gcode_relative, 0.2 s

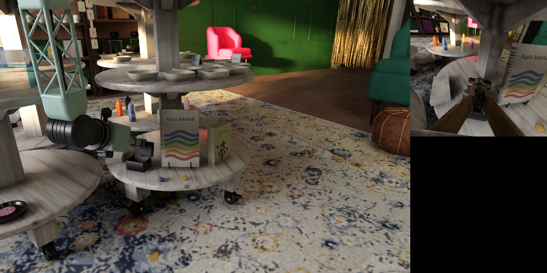R 622 762 269, 75 48 -46, 54 -84 0, 0. Base. Camera 209 -121 646, 59 72 -35, 77 -64 -1

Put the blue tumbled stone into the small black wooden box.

G91 G1 X-5.8 Y-16.9 Z0.0 A-0.1 B0.5 C-1.0 S14.0
